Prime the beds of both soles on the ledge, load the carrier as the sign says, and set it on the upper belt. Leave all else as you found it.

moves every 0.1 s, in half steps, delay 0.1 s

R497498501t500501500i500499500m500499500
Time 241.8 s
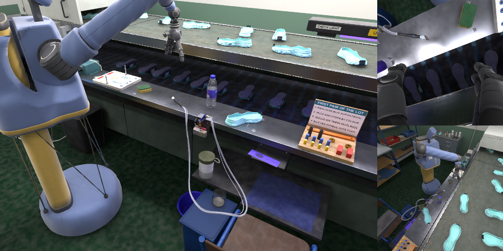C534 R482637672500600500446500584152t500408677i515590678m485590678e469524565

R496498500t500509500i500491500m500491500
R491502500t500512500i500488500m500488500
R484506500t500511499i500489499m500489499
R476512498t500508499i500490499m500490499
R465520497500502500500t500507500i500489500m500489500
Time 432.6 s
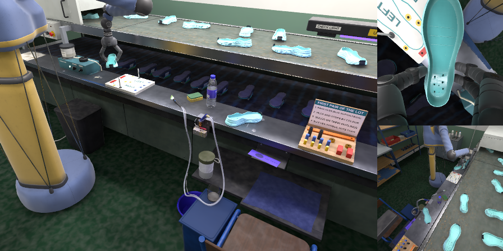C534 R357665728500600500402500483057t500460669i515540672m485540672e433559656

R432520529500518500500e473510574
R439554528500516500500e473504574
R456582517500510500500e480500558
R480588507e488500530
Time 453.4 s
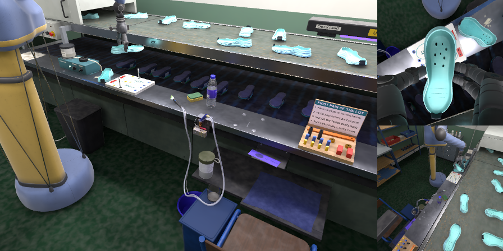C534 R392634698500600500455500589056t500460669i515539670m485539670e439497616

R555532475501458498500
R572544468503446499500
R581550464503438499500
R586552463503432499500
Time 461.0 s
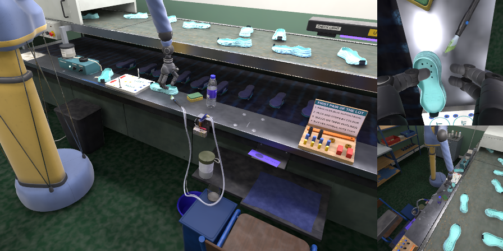C534 R473688652500600500432500427038t500468658i515529660m485529660e440500620

R541490404500532500500t500494505i500498500
R535492419501528498500t500500499i500496499m500496499
R525496434500524500500t500502499i500499500m500499500
R519500449500518500500t500507497i500498500m500499500e501520494
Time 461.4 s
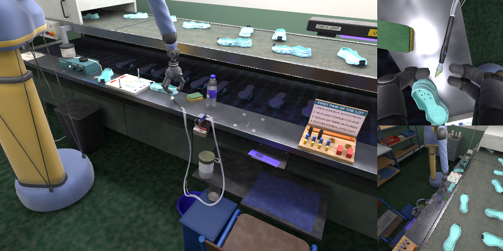C534 R482686633500600500416500445038t500466661i515527660m485527660e439497619

R509506471t500504500i500501501m500501501e503526499
R504510488499504497500i500501500
R500506496498502499500
hold
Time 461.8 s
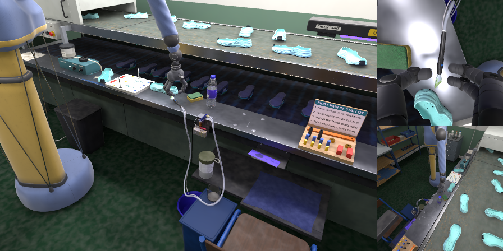C534 R485688626500600500412500453031t500472659i515526660m485526660e439499618

hold
hold
hold
hold
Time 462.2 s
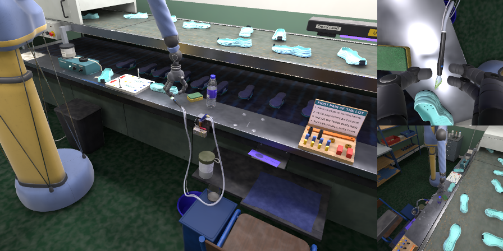C534 R485688625500600500412500453032t500472659i515526660m485526660e440499618

R498498499
hold
R497498501
hold
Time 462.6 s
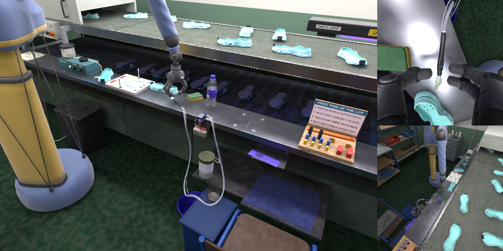C534 R485688625500600500412500453032t500472659i515526660m485526660e440499618

hold
hold
R490502497
R482510495
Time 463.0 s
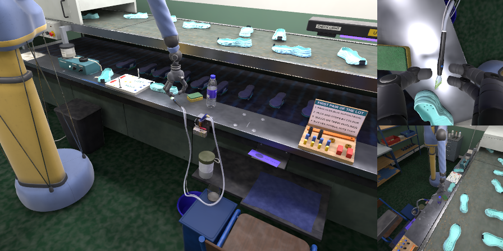C534 R485688626500600500412500453032t500472659i515526660m485526660e440499618

R471522491500504500500
R463530489500506500500
R465532490
R473528492501502498500
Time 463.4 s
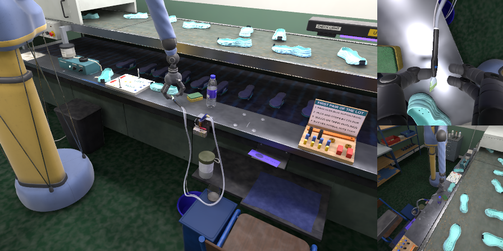C534 R480693624500600500411500455032t500472659i515526660m485526660e440502619

R485522494
R492514498500502500500
hold
R498498499
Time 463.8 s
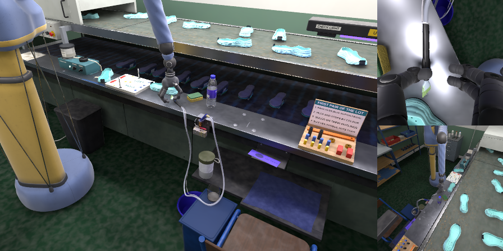C534 R476699623500600500410500456032t500472659i515526660m485526660e440506621

hold
hold
R498500499
R498502499
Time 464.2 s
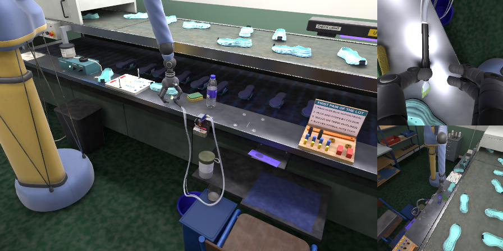C534 R476699623500600500410500456031t500472659i515526660m485526660e440506621

R498504499t500499500
R499506497
R498506499
R498496499
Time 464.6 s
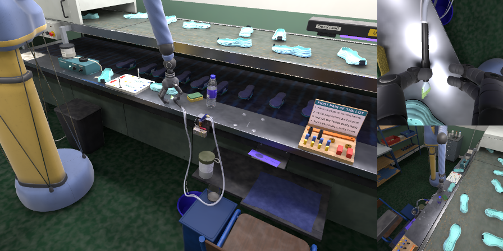C534 R476700623501600500410501456031t500473658i515526660m485526660e440507621

hold
Rt500499502
hold
hold
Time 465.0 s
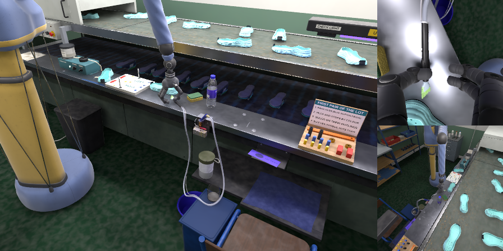C534 R476700623500600500410500456032t500472658i515526660m485526660e440507621

hold
R498500499
hold
R498490499
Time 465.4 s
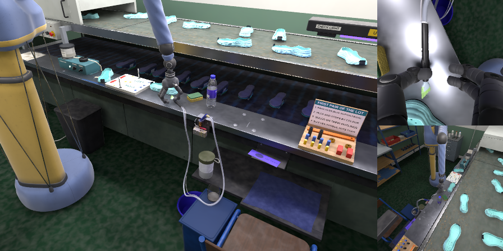C534 R476699623501600500410500456032t500472659i515526660m485526660e440507621

R498480499t500499501
R498482499
R496490498t500500499
hold
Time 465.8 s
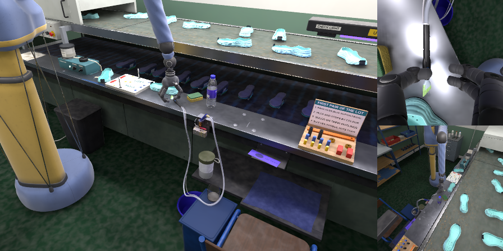C534 R476697623501600500410500456032t500471660i515526660m485526660e440505620

hold
R507498495501500498500
R517496489502498496500
R530496482504498493500
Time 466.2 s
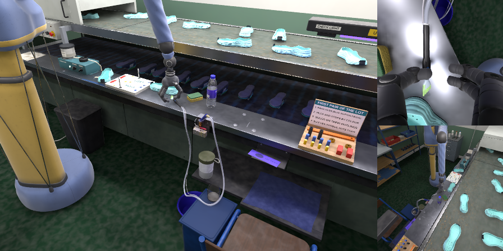C534 R477697623501600500410501456032t500472658i515526660m485526660e440505620

R539496478505498491500
R542498477505498491500
R539504478505498491500
R526516485504500493500
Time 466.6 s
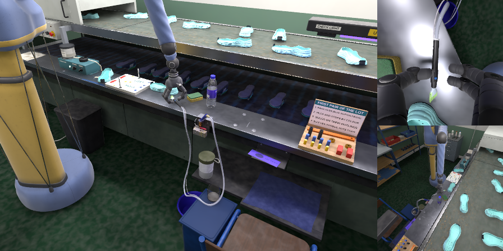C534 R485697619506600503411506455032t500472658i515526660m485526660e440506620

R512528491
R502526496
R498516499501500498500
R497504501
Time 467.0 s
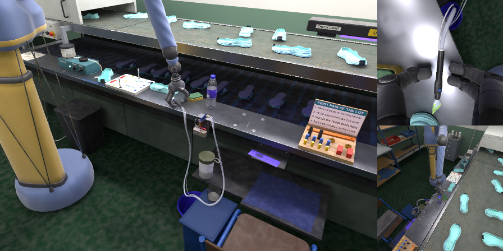C534 R489702617508600504411509455032t500472658i515526660m485526660e440513622

hold
hold
Rt500505500i500496501m500495500
hold
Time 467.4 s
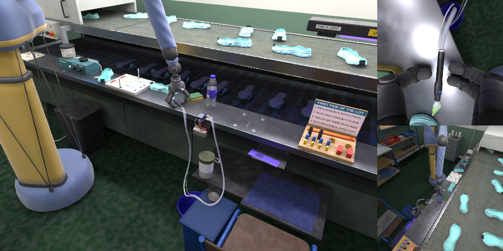C534 R489703616509600505411510455032t500472658i515526659m485526660e441513622

Ri500496501
R497498501t500503500i500496500m500496500
Rt500503500i500496501m500496501
Rt500503500i500496501m500496501
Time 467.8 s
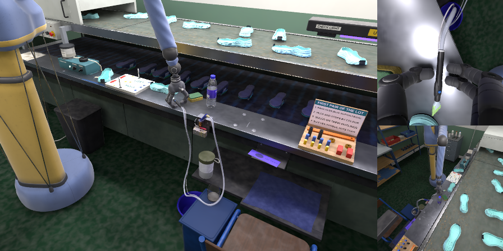C534 R489703616509600505411510455022t500477659i515521659m485521660e440513622

R497498501t500504500i500496501m500496501
Rt500504500i500495500m500495500
Rt500504500i500495500m500495500
Rt500504500i500495500m500495500
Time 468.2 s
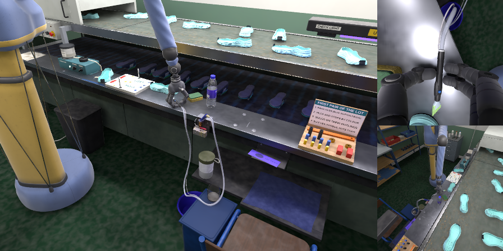C534 R489703616509600505411510455012t500481659i515516660m485516660e440513622

Rt500502498i500498499m500498499
Rt500509494i500493496m500493496
Rt500516489i500488493m500487492
Rt500518488i500486492m500486491
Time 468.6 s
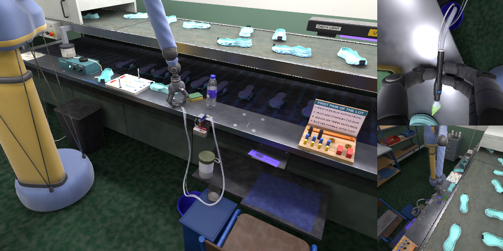C534 R489703616509600505411510455009t500482658i515514660m485513660e441513622

Rt500518489i500485492m500484491
Rt500517490m500484492
R497498501
hold
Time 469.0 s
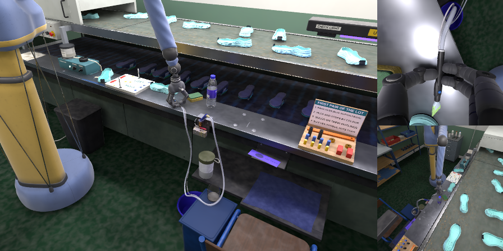C534 R489703617509599505411510455006t500484657i515513659m485513659e441513622

hold
R498500499
hold
hold
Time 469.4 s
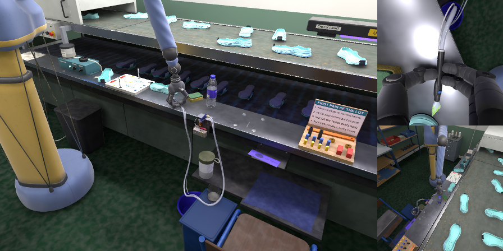C534 R489703617509599505411510455006t500484657i515513659m485513660e440513622

hold
hold
R498488499
R498474504
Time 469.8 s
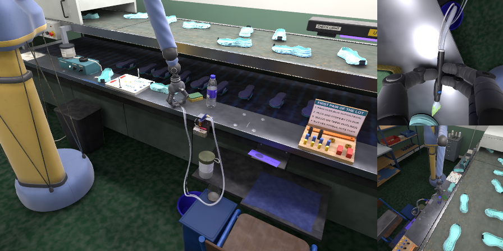C534 R489703617509599505411510455006t500484657i515513659m485512660e440513622

R496452512497496496500
R491434525495490493500
R484434546492482489500
R478446570490476485500
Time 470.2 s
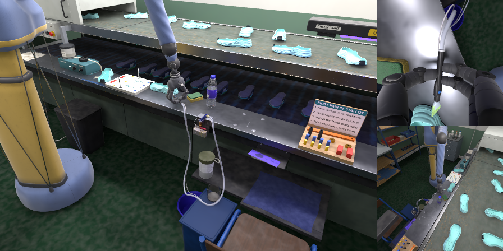C534 R488695619511599504413512452006t500484658i515513659m485512660e440504620

R474458581487472482500
R474466586485470481500
R473472588484468480500
R474470586485470481500
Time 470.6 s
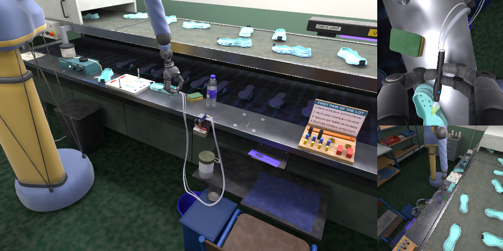C534 R484685635523597499426517435006t500484658i515513659m485512660e439495619

R475470580487472482500
R477474572489474483500
R481492556490480485500
R485506540492486489500
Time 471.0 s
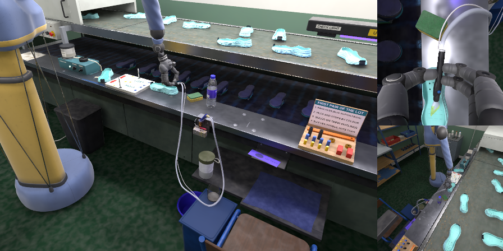C534 R479680652536593495443518420006t500484658i515513659m485512660e439495620

R490514522496492495500
R496512507
hold
R497500496501498498500
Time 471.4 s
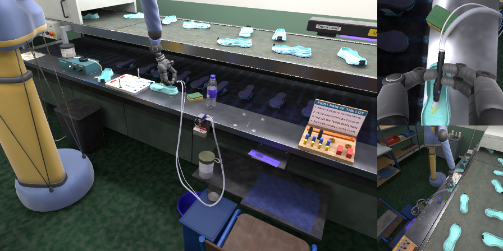C534 R478682658541591494449517415006t500484658i515513659m485512660e440500622

hold
hold
hold
hold
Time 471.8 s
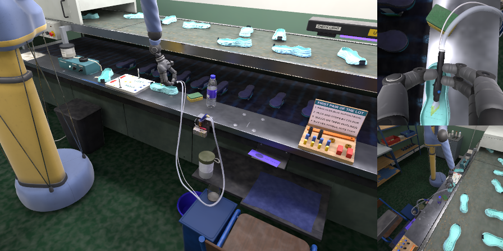C534 R478683658541591494450517415006t500484658i515513659m485512660e440500622

hold
R498502499494502503500
R499510502485506506500
R499516502480508507500
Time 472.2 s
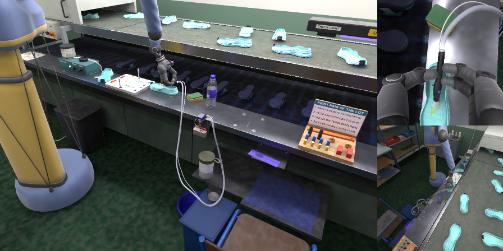C534 R478683658540591493450516415006t500484658i515513659m485512660e440501622

R499518502478510506500
R499516502484508505500
R496512503492504502500
R490504501t500517491i500484491m500485491
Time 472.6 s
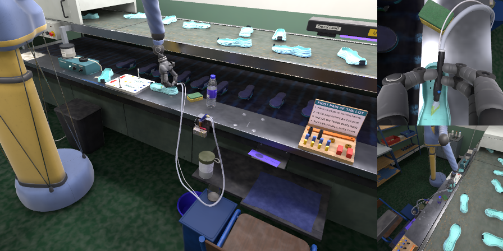C534 R478688658535591479444502417006t500484658i515513659m485512660e441511626

R477500508
R465498518
R460498524
R461500526
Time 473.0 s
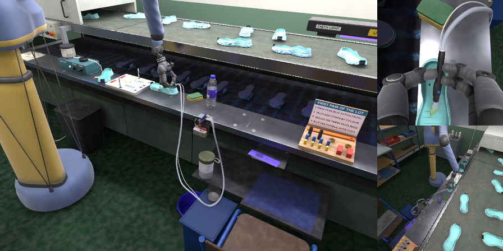C534 R474688660534591478443501418006t500484658i515513660m485512659e441513627

R462500525
R468496521
R473496517
R484496509
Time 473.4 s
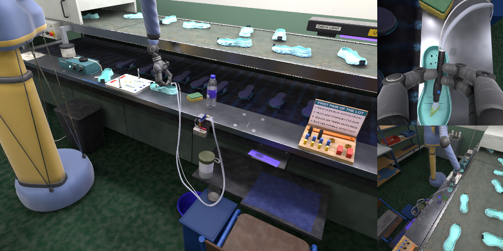C534 R467689665534591478443501418006t500484659i515513660m485512659e441515628

hold
R498492499
R499490497
R510490490
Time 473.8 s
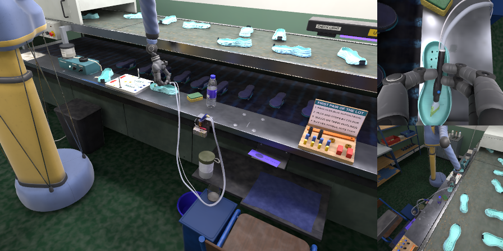C534 R465689667534591478443501418006t500484659i515513660m485512659e441516629

R522492480
R542494468
R556494460
R551492464500500500500
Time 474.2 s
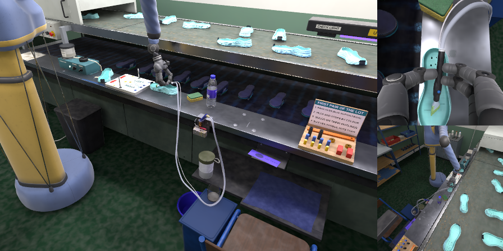C534 R470688663534591477443501418006t500484659i515513660m485512659e441514628

R534494475
R513500489
R502506496
hold
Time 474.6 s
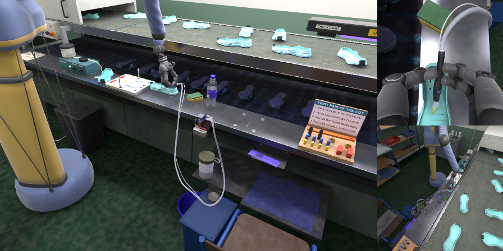C534 R478687658534591477443501418006t500484659i515513660m485512659e441511627

hold
hold
hold
hold
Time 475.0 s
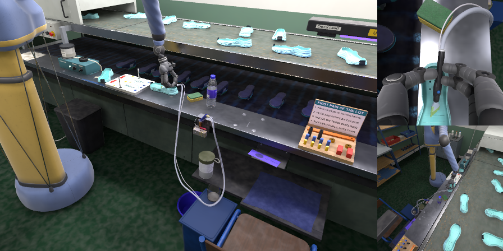C534 R478688658534591477443501418006t500484659i515513660m485512659e441512627

R489498503
R478498511
R465498518
R461498522499498497500
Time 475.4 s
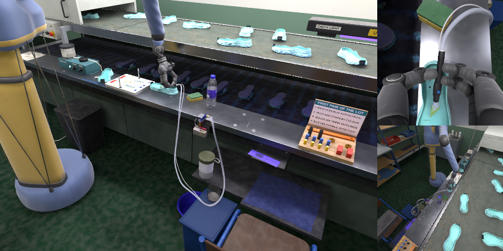C534 R476688659534591477443501418006t500484659i515513660m485512659e441512627

R460498524
R462498525
R468496521500500500500
R475496516
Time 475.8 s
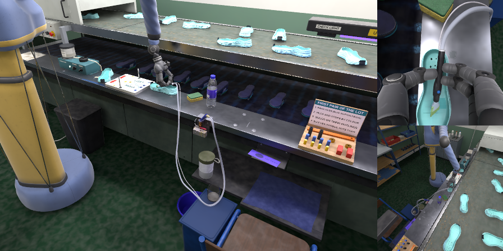C534 R468689664535591477444501417006t500484659i515513660m485512659e441515628

R484496509
hold
R498494499
R501490498t500518489i500484490m500486493
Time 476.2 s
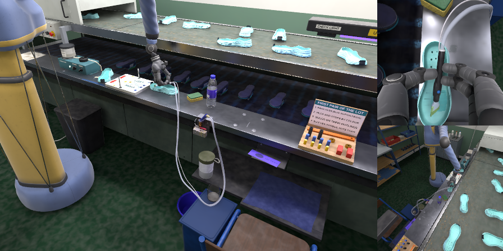C534 R465689667535591477444501417006t500484659i515513660m485512659e441516629

R509490491
R521494482
R540494467
R555494457
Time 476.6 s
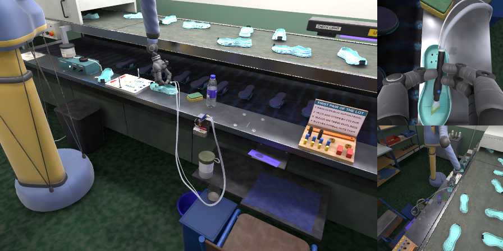C534 R467688665535591477444501417006t500484659i515513659m485512660e441515628

R550494463
R535494478
R515498490
R503504495
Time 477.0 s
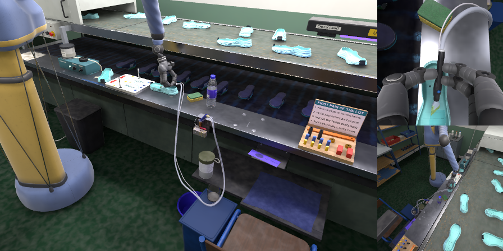C534 R477687658535591477444501417006t500484659i515513659m485512660e441511627

R487504502
R478500511
R467500519
R461500522
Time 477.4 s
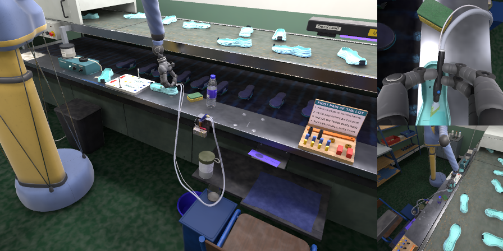C534 R476688659535591477444501417006t500484659i515513659m485512660e441512627

R457500525
R459498525
R467496523
R474496518
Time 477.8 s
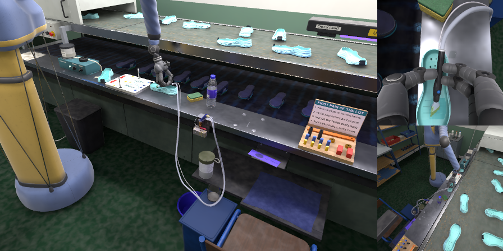C534 R468689664535591477444501417006t500484659i515513659m485512660e441515628

R485498510
hold
R498494499
R499490497
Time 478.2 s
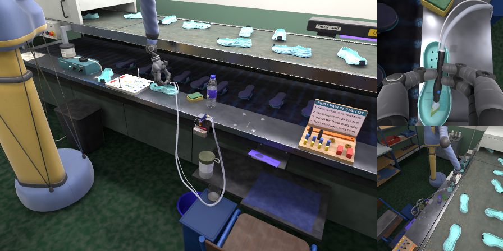C534 R465689667535591477444501417006t500484659i515513659m485512660e441516629

R508490489
R522492480
R543494467
R556494460
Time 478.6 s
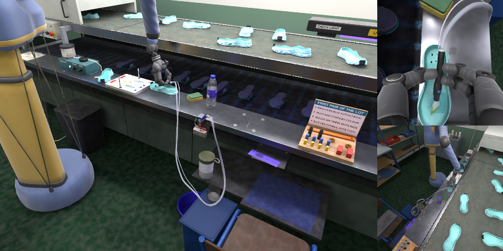C534 R467688665535591477444501417006t500484659i515513659m485512660e441515628

R549492465
R534494475
R516500488
R502504496
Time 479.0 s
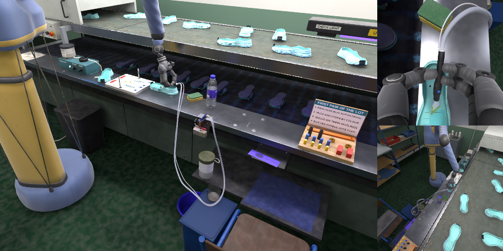C534 R477687658535591477444501417006t500484659i515513659m485512660e441511627

R488504505
R478502511
R465500518
R459498521
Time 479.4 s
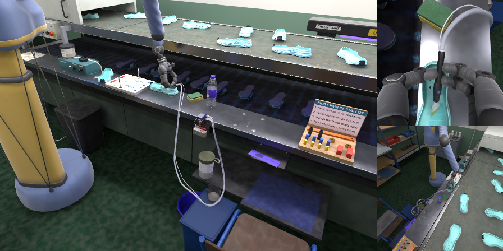C534 R476688659535591477444501417006t500484659i515513659m485512660e441512627

R459498525
R461498526
R467498523
R475498516
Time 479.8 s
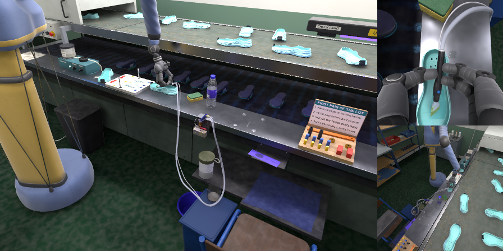C534 R468689664535591478444501417006t500484659i515513659m485512660e441515628

R485498508
R492496502
R496492498
R498490499
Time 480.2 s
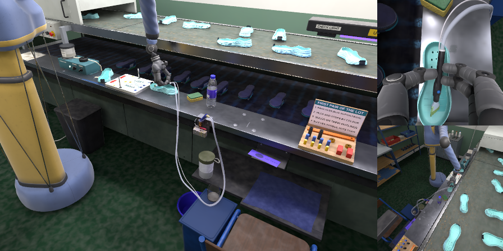C534 R465689667535591477444501417006t500484659i515513659m485512660e441516629

hold
hold
R498496499
hold
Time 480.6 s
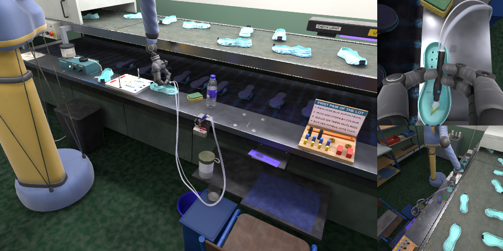C534 R465688667535591477444501417006t500484659i515513659m485512660e441516629

hold
hold
hold
R497496496
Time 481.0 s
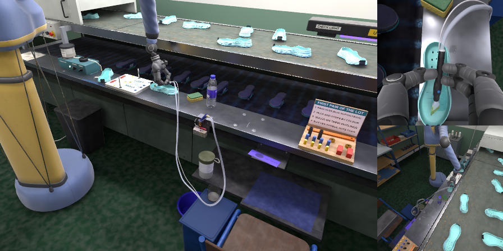C534 R465688667535591477444501417006t500484659i515513659m485512660e441516629

hold
hold
R498496499
hold
